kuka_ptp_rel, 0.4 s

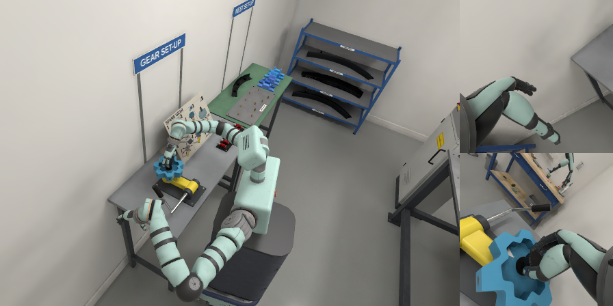R joints 70 53 -42 98 -111 89 130, 508 -106 161, -1 0 -100, 21 98 0, 29, tips 13 19 104, 20 59 106, 3 63 105. L joints 54 91 -22 119 108 -94 73, 478 333 245, 0 0 -100, -100 0 0, 81, tips 13 10 103, 18 -89 104, 3 -89 105. Torso joints 231. Base. Camera 98 860 1301, 8 -72 -69, -96 -25 15

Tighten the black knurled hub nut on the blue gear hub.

R: PTP_REL {A1 13.09, A2 -5.80, A3 -14.41, A4 -22.01, A5 13.52, A6 21.95, A7 -59.79}
R: GRIP(43.2)
R: SET_thumb({thumb_x 0.0, thumb_y -8.3, thumb_z 0.2})
R: SET_index({index_x -0.4, index_y 8.8, index_z 0.3})
R: SET_middle({middle_x -0.2, middle_y 8.2, middle_z 0.3})
L: PTP_REL {A1 -0.07, A2 0.02, A3 0.03, A4 -0.04, A5 -0.01, A6 0.07, A7 -0.08}
